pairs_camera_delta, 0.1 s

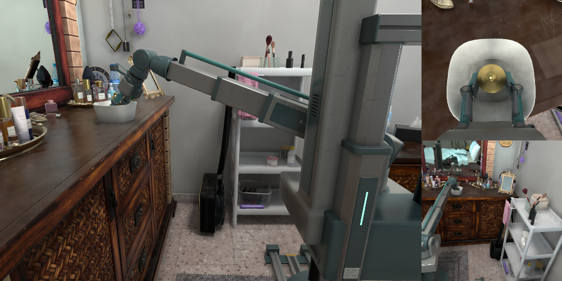R -361 -123 1006, -59 70 40, 31 -26 91, 48. Base. Camera 675, 1 -96 -28

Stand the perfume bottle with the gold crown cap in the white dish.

position x=+0 y=+0 z=+0 grip=+17 | base forward=+0 left=+0 turn_left=+0.0
